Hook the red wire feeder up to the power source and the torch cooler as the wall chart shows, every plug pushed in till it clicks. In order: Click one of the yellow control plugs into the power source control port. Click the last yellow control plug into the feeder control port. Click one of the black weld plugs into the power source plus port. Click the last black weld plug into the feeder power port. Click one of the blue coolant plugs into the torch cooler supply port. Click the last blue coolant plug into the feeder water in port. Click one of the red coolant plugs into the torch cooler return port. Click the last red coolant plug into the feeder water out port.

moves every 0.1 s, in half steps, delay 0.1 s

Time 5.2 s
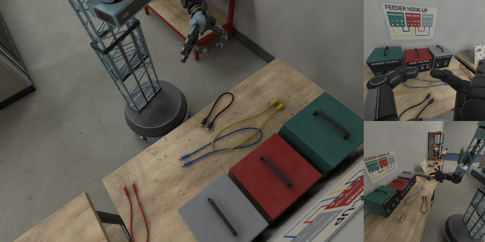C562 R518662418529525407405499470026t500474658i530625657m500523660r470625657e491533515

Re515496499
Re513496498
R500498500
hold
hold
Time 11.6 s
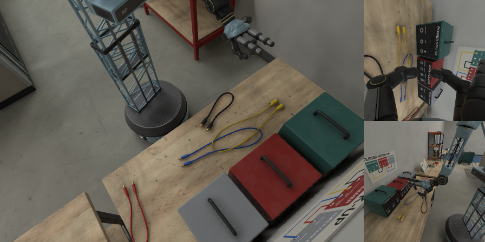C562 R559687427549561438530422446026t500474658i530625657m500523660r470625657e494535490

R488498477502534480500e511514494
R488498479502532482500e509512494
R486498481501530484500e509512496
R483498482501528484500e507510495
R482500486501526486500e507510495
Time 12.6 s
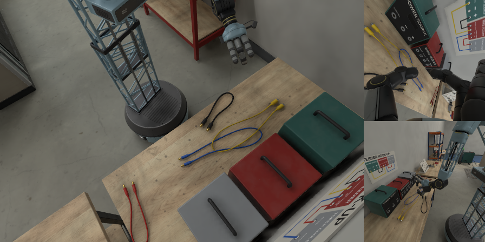C562 R552686418528552420477422442026t500474658i530625657m500523660r470625657e497540487

R489500496501514494500e502504492
R489500496499514494500
R489502496499512496500
R490502498501508496500
R494500499500506498500
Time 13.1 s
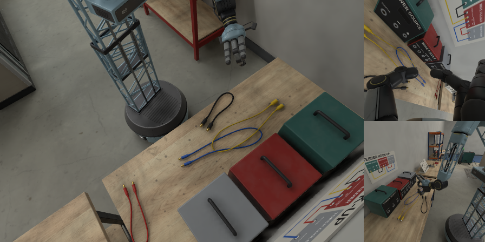C562 R549686417521551417466424445026t500474658i530625657m500523660r470625657e498541486

hold
R498500500
R498500500
hold
hold
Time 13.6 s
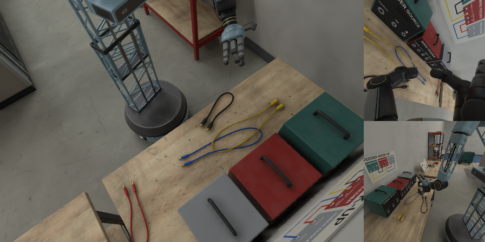C562 R548686417520551416464424446026t500474658i530625657m500523660r470625657e498541486

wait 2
R502500502 B500500499
R501500504 B501500498
R499500506 B501500496
R499500506 B502500495
R500500508500498500500 B502500493
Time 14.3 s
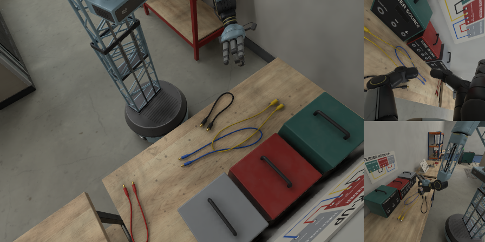C562 R548686416519551416464424446026t500474658i530625657m500523660r470625657e499541486

R502498513 B503500492
R503500517500498500500 B504500490
R504500521500498500500 B504500489
R505500526500496500500 B504500488
R508500530500496500500 B505500487
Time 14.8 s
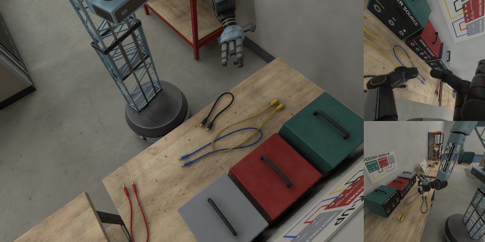C562 R546686414518551416463424447026t500474658i530625657m500523660r470625657e499541483

R508498532500496500500 B506500486
R510502533500494500500 B506500484
R509500535500494500500 B506500483
R510500541500494500500 B507500482
R513498546500494500500 B507500481
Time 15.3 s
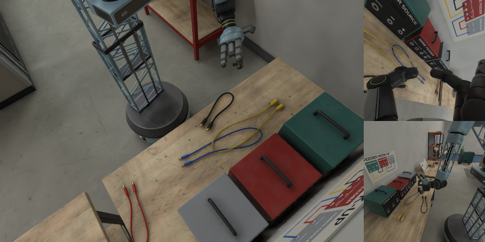C562 R545686413517551416462424447026t500474658i530625657m500523660r470625657e500541480

R515500546500494500500 B507500479
R515500548500492500500 B508500478
R514500552500492500500 B508500478
R516502554500492500500 B508500478
R519502557500492500500 B509500476
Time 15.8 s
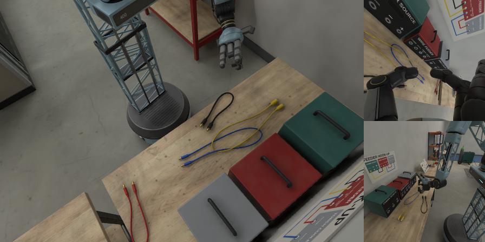C562 R544686411517551415462424447026t500474658i530625657m500523660r470625657e501540475

R518500561500492500500 B509500475
R519500559500490500500 B509500475
R520500561500490500500 B509500475
R519498565500490500500 B510500474
R521500566500490500500 B510500473
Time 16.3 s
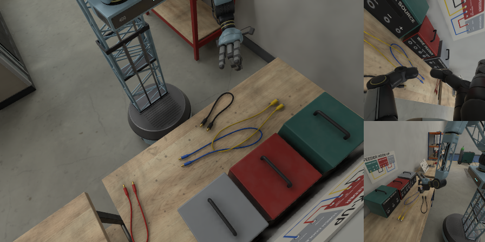C562 R544686411516550415461424448026t500474658i530625657m500523660r470625657e502539470

R521502566500490500500 B510500473
R523500566500490500500 B510500473
R523500568500490500500 B510500473
R524500570500490500500 B510500473
R523500570500490500500 B510500473
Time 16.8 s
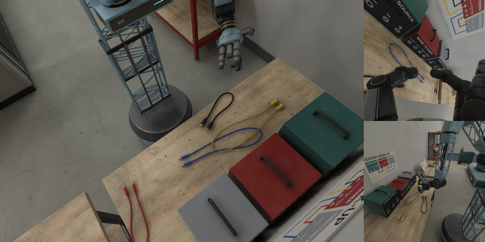C562 R543686410516550415461424448026t500474658i530625657m500523660r470625657e503539465

R523500570500490500500 B510500473
R523500568502490500500 B510500473
R523500568502488500500 B510500473
R523500566500488500500 B510500473
R523500568500490500500 B510500473
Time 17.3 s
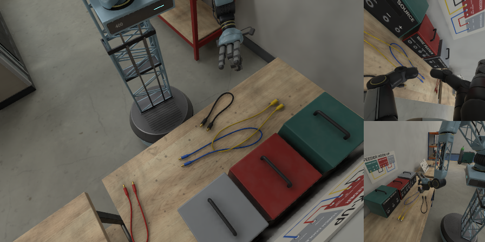C562 R543686410515551415461424448026t500474658i530625657m500523660r470625657e504539459

R525500568500490500500 B509500474
R525500566500490500500 B509500475
R523500566500490500500 B509500476
R522500564500490500500 B509500476
R520500561500490500500 B509500477
